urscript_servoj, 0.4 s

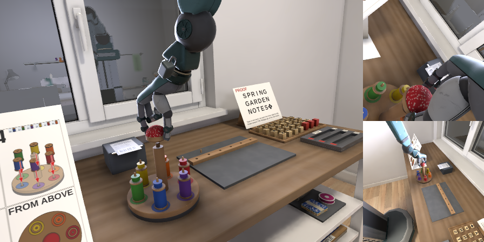R joints -28 64 101 -22 0, 551 276 172, 0 0 -100, 89 46 0, 28, tips 15 17 125, 15 75 125, 7 45 63. Torso joints 863. Base. Camera 97 427 323, 87 -42 -26, -45 -89 -9
servoj([-0.4850, 1.1142, 1.7642, -0.3859, 0.0028])
rq_move(181)
set_thumb([0.015, 0.017, 0.125])
set_index([0.015, 0.075, 0.125])
set_middle([0.007, 0.045, 0.063])
set_torso([0.863])
set_base([0.000, 0.000, 0.0000])

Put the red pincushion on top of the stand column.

servoj([-0.4857, 1.1489, 1.7466, -0.4034, 0.0036])
rq_move(223)
set_thumb([0.015, 0.030, 0.123])
set_index([0.016, 0.062, 0.123])
set_middle([0.007, 0.045, 0.062])
set_base([0.000, 0.000, 0.0001])
